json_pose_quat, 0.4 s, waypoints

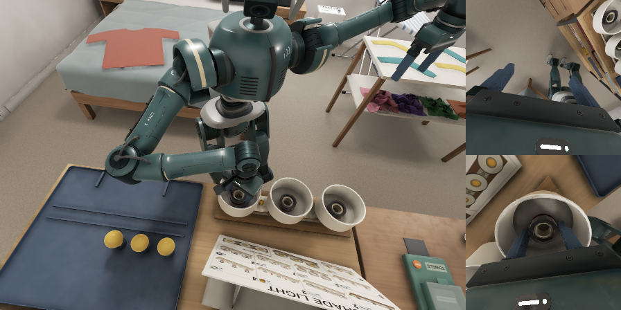R 361 -199 92, 0 -1 -100, -90 -44 0, 60. L 351 332 401, 0 0 -100, 0 -100 0, 110. Base. Camera 609 -397 736, -50 31 -81, 45 89 7
{"right": {"position": [0.361, -0.199, 0.092], "rotation": [0.004, 0.849, -0.528, 0.003], "gripper": 0.060}, "left": {"position": [0.351, 0.332, 0.401], "rotation": [0.000, 1.000, 0.001, 0.000], "gripper": 0.110}, "base": [0.000, 0.000, 0.000]}

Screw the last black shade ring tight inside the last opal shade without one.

{"right": {"rotation": [0.007, 0.990, -0.138, -0.001]}, "left": {"position": [0.350, 0.332, 0.401]}}
